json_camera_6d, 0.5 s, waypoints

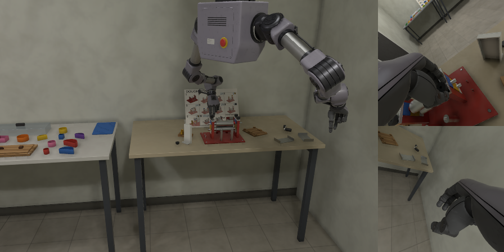R 680 9 1479, 0 94 34, 55 -28 79, 36, tips 15 21 125, 23 72 126, 5 72 125, -11 40 66, -27 38 59. L 153 -75 2153, 2 94 35, -15 -34 93, 18, tips 15 -31 124, 22 -64 125, 5 -64 125, -12 -43 56, -28 -40 51. Base. Camera 822, 0 -94 -34
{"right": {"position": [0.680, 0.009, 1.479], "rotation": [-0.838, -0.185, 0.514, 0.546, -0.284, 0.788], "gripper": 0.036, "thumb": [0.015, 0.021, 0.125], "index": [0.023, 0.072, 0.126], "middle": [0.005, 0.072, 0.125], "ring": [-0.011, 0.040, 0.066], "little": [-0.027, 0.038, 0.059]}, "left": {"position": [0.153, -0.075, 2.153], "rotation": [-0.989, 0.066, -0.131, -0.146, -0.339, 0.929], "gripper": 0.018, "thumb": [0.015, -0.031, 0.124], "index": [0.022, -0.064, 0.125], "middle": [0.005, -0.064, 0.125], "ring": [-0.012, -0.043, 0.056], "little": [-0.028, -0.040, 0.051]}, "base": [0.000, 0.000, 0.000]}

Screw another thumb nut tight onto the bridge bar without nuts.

{"right": {"position": [0.680, 0.009, 1.479], "rotation": [-0.838, -0.187, 0.513, 0.546, -0.285, 0.788], "gripper": 0.036, "thumb": [0.015, 0.021, 0.125], "index": [0.023, 0.072, 0.126], "middle": [0.005, 0.072, 0.125], "ring": [-0.012, 0.040, 0.066], "little": [-0.027, 0.038, 0.059]}, "left": {"position": [0.154, -0.076, 2.152], "rotation": [-0.978, -0.068, 0.195, 0.206, -0.329, 0.922], "gripper": 0.003, "thumb": [0.016, -0.045, 0.119], "index": [0.021, -0.057, 0.123], "middle": [0.005, -0.059, 0.122], "ring": [-0.012, -0.042, 0.056], "little": [-0.027, -0.040, 0.051]}, "base": [0.000, 0.000, 0.000]}
